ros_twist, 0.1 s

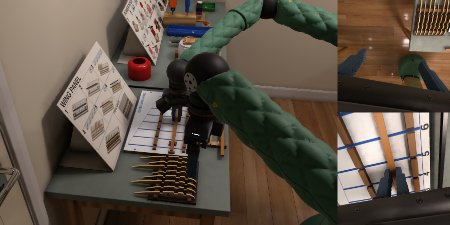R 834 34 16, 1 0 -100, -98 -21 -1, 11. L 643 504 315, 0 0 -100, 0 -100 0, 110. Camera 535 1076 878, 24 -75 -61, -95 -32 2

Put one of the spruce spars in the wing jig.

right_twist: {linear: {x: 0.000, y: 0.000, z: 0.000}, angular: {x: 0.00, y: 0.00, z: 0.00}}
right_gripper: {position: 0.000}
left_twist: {linear: {x: 0.000, y: 0.000, z: 0.000}, angular: {x: 0.00, y: 0.00, z: 0.00}}
left_gripper: {position: 0.110}
